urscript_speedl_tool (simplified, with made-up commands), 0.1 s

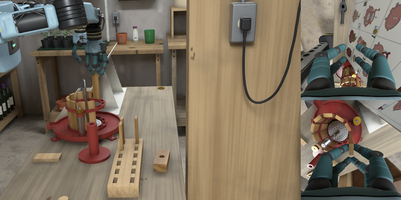R -227 356 1394, 2 100 2, 52 -2 85, 4, tips 19 -9 130, 19 11 131, -19 6 130, -19 -4 130. L -336 366 1671, 0 100 0, 99 0 17, 21, tips 18 19 131, 19 -18 131, -19 -19 131, -19 19 131. Base. Camera 596, -1 33 94, 100 3 0

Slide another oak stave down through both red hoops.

right: speedl(in_tool([0.005, -0.005, 0.032, 0.00, 0.00, 0.00]), a=5)
right: rq_move(255)
right: set_thumb([0.000, 0.000, 0.000])
right: set_index([0.000, 0.000, 0.000])
right: set_middle([0.000, 0.000, 0.000])
right: set_ring([0.000, 0.000, 0.000])
left: speedl(in_tool([0.000, 0.000, 0.000, 0.00, 0.00, 0.00]), a=5)
left: rq_move(205)
left: set_thumb([0.000, 0.000, 0.000])
left: set_index([0.000, 0.000, 0.000])
left: set_middle([0.000, 0.000, 0.000])
left: set_ring([0.000, 0.000, 0.000])
set_base([0.000, 0.000, 0.00])
